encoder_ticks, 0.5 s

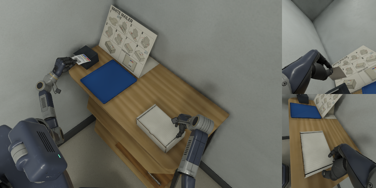R joints 29 91 -70 54 101 -84 -15, 601 -132 977, -28 9 -96, 69 71 -14, 31, tips 15 15 125, 15 78 125, 6 44 74, -10 41 66, -21 39 60. L joints 63 33 3 70 110 -62 -86, 495 589 992, 98 -1 -21, -21 -2 -98, 0, tips 14 -41 124, 17 -51 125, 6 -45 62, -10 -43 56, -22 -42 51. Torso joints 477. Base. Camera 94 -414 2019, 41 43 -80, 73 -68 0
2378,3086,1253,2660,3201,1097,1882,31,15,15,125,15,78,125,6,44,74,-10,41,66,-21,39,60,2761,2427,2084,2847,3295,1340,1067,0,14,-41,124,17,-51,125,6,-45,62,-10,-43,56,-22,-42,51,477,0,0,2048

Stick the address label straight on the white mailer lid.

2378,3088,1254,2656,3203,1093,1878,31,15,16,125,15,79,125,6,44,73,-10,41,65,-21,39,59,2704,2220,2041,3136,3257,1441,1132,0,18,-54,120,19,-37,120,6,-45,63,-10,-43,56,-21,-41,52,476,0,0,2048
